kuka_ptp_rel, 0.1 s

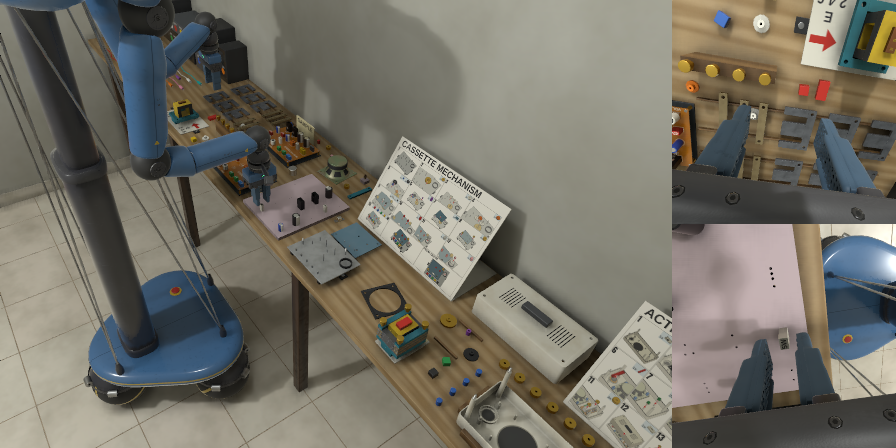R joints -5 -16 104 0 -88 -86, 332 -195 47, 0 0 -100, -100 -1 0, 25. L joints 23 8 103 0 -111 -23, 446 369 181, 0 0 -100, 0 100 0, 60. Torso joints 845. Base. Camera -253 -1360 1068, 46 60 -65, 82 -58 4

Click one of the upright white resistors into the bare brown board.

R: PTP_REL {A1 -0.02, A2 0.19, A3 -1.62, A4 0.00, A5 1.43, A6 0.01}
